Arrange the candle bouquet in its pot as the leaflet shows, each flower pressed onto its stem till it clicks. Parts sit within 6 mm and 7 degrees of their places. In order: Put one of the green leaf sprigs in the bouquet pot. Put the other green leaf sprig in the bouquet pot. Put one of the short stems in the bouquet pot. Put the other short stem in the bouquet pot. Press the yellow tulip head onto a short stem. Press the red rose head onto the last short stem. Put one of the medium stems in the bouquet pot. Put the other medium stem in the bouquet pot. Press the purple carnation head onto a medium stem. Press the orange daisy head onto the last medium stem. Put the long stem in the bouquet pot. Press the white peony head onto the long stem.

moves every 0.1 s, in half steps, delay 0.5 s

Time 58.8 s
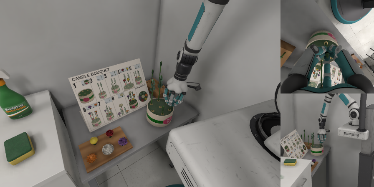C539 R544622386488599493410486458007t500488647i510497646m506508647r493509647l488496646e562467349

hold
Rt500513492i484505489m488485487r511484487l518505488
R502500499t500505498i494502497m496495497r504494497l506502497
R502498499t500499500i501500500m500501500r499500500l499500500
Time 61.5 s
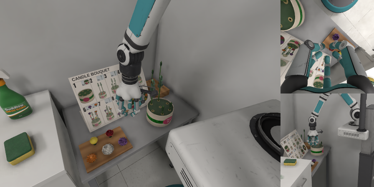C539 R489607355496600497405496470032t500476646i522492647m514519647r486519646l477493647e535459322

R429532481502502499500
R448530487
R469526492501502502500
R484522495
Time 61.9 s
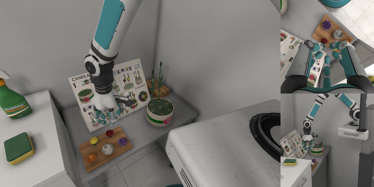C539 R467612348500600499403499474032t500476646i522492647m514519647r486519646l477493647e521468319

R495512498
hold
hold
hold
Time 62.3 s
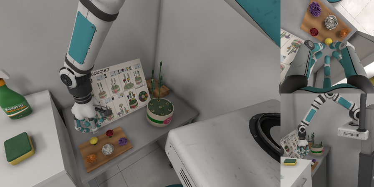C539 R451619344501600500403501476032t500476646i522492647m514519647r486519646l477493647e511478317

hold
R502506499t500498500i502500500m501502500r499502500l498499500
R504516498t500494500i506498500m503505500r497505500l495498500
R504530498l494498500
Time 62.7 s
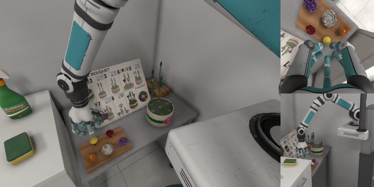C539 R449623343500600500403500477032t500476646i522492647m514519647r486519646l477493647e508481318

R504542498m503503500l496499500
R502556499
R502562499
R504560498
R504552498
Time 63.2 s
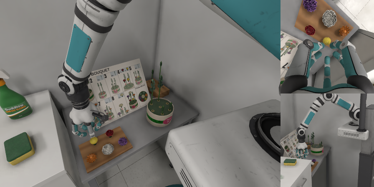C539 R449625343500600500403500477038t500473646i525492646m516522647r484522646l475492647e508482318

R502540499
R502532499
R502524499
R504520498
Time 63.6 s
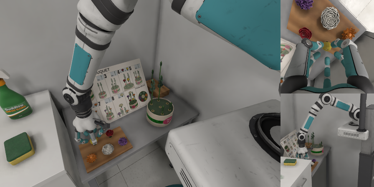C539 R449638343501600500403501477043t500471646i528491647m518524647r483524646l472491647e504490320

hold
R503502501
hold
R502498499
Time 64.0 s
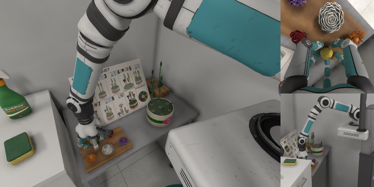C539 R449647343501600500403500477043t500471646i528491647m518524647r483524646l472491647e501498321

hold
hold
hold
R504496498
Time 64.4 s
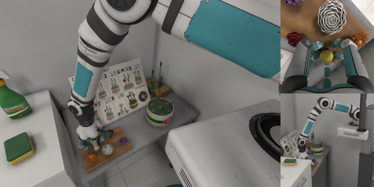C539 R449649343500600500403500477043t500471646i528491647m518524647r483524646l472491647e500500321

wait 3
Rt500502500i497501500m497497500r502497500l503501500
Rt500504500i495502500m497496500r502496500l505502500
Rm497496500r502496500
Rt500504501i495502500m497495500r503496500l505502500
Rt500504501i495502500m497495500r503496500l505501500
Rt500504500i495502500m496495500r503496500l505501500
